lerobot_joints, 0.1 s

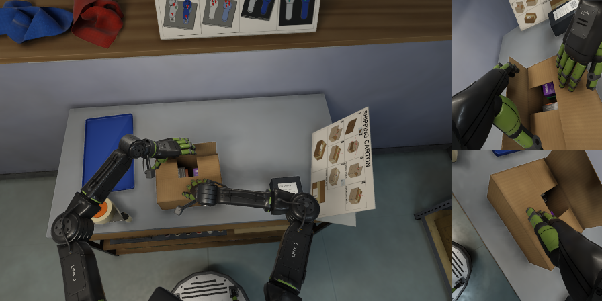R joints 87 32 -89 109 72 -80 55, 436 -60 134, -29 -13 -95, 87 37 -32, 31, tips 55 104 74, 27 143 97, 2 156 98, -18 145 98, -40 123 85. L joints 89 21 -79 63 103 -67 -32, 595 30 212, 1 0 -100, -31 95 -1, 96, tips 15 37 106, 21 -130 107, 4 -130 108, -12 -131 104, -31 -125 84. Torso joints 459. Base. Camera 122 -101 1237, 44 -6 -90, -12 -99 1
{"right_j1.pos": 86.9, "right_j2.pos": 31.7, "right_j3.pos": -88.9, "right_j4.pos": 109.0, "right_j5.pos": 71.7, "right_j6.pos": -79.8, "right_j7.pos": 55.2, "right_grip.pos": 32, "right_thumb_x.pos": 55.3, "right_thumb_y.pos": 104.2, "right_thumb_z.pos": 74.3, "right_index_x.pos": 26.8, "right_index_y.pos": 143.1, "right_index_z.pos": 97.2, "right_middle_x.pos": 2.4, "right_middle_y.pos": 156.2, "right_middle_z.pos": 98.1, "right_ring_x.pos": -17.5, "right_ring_y.pos": 144.7, "right_ring_z.pos": 97.6, "right_little_x.pos": -39.7, "right_little_y.pos": 122.7, "right_little_z.pos": 84.9, "left_j1.pos": 88.5, "left_j2.pos": 20.6, "left_j3.pos": -78.6, "left_j4.pos": 63.3, "left_j5.pos": 102.5, "left_j6.pos": -66.6, "left_j7.pos": -32.3, "left_grip.pos": 100, "left_thumb_x.pos": 15.1, "left_thumb_y.pos": 36.6, "left_thumb_z.pos": 105.5, "left_index_x.pos": 20.8, "left_index_y.pos": -129.5, "left_index_z.pos": 106.7, "left_middle_x.pos": 3.8, "left_middle_y.pos": -130.0, "left_middle_z.pos": 108.4, "left_ring_x.pos": -12.4, "left_ring_y.pos": -131.0, "left_ring_z.pos": 104.4, "left_little_x.pos": -31.1, "left_little_y.pos": -124.7, "left_little_z.pos": 83.6, "t1.pos": 459.5, "forward.pos": 0.0, "left.pos": 0.0, "turn_left.pos": 0.0}

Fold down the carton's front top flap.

{"right_j1.pos": 86.6, "right_j2.pos": 31.2, "right_j3.pos": -89.2, "right_j4.pos": 108.0, "right_j5.pos": 72.9, "right_j6.pos": -80.4, "right_j7.pos": 55.1, "right_grip.pos": 28, "right_thumb_x.pos": 55.0, "right_thumb_y.pos": 104.2, "right_thumb_z.pos": 74.4, "right_index_x.pos": 26.8, "right_index_y.pos": 143.2, "right_index_z.pos": 96.3, "right_middle_x.pos": 0.9, "right_middle_y.pos": 149.7, "right_middle_z.pos": 105.6, "right_ring_x.pos": -18.2, "right_ring_y.pos": 144.9, "right_ring_z.pos": 97.7, "right_little_x.pos": -39.7, "right_little_y.pos": 122.7, "right_little_z.pos": 84.8, "left_j1.pos": 89.7, "left_j2.pos": 23.9, "left_j3.pos": -79.5, "left_j4.pos": 66.3, "left_j5.pos": 99.4, "left_j6.pos": -64.7, "left_j7.pos": -23.2, "left_grip.pos": 100, "left_thumb_x.pos": 15.0, "left_thumb_y.pos": 36.9, "left_thumb_z.pos": 105.2, "left_index_x.pos": 20.8, "left_index_y.pos": -129.5, "left_index_z.pos": 106.8, "left_middle_x.pos": 4.1, "left_middle_y.pos": -129.9, "left_middle_z.pos": 108.6, "left_ring_x.pos": -12.6, "left_ring_y.pos": -131.2, "left_ring_z.pos": 104.2, "left_little_x.pos": -31.5, "left_little_y.pos": -124.8, "left_little_z.pos": 83.7, "t1.pos": 459.3, "forward.pos": 0.1, "left.pos": 0.0, "turn_left.pos": 0.0}
